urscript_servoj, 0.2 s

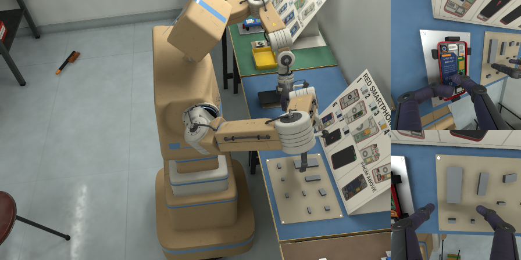R joints 125 30 -121 115 -66 18 -98, 372 -240 58, 0 0 -100, -1 -100 0, 81, tips 0 -49 146, 0 48 147. L joints 109 7 -104 97 -47 12 -84, 376 -49 67, 0 -47 -88, 0 -88 47, 0, tips 0 0 147, 0 -11 109. Torso joints 374. Base. Camera 24 -1007 1201, -1 64 -77, 99 -9 -9
servoj([2.1826, 0.5295, -2.1167, 2.0086, -1.1487, 0.3155, -1.7142]) # right
rq_move(92) # right
set_thumb([0.000, -0.049, 0.146]) # right
set_index([0.000, 0.048, 0.147]) # right
servoj([1.9037, 0.1236, -1.8172, 1.6974, -0.8233, 0.2020, -1.4594]) # left
rq_move(255) # left
set_thumb([0.000, 0.000, 0.147]) # left
set_index([0.000, -0.011, 0.109]) # left
set_torso([0.374])
set_base([0.000, 0.000, 0.0000])

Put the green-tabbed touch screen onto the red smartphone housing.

servoj([2.1825, 0.5265, -2.1156, 2.0086, -1.1491, 0.3160, -1.7114]) # right
servoj([1.9034, 0.1269, -1.8174, 1.7004, -0.8225, 0.2008, -1.4603]) # left
set_index([0.000, -0.012, 0.109]) # left
set_base([0.000, 0.003, 0.0002])
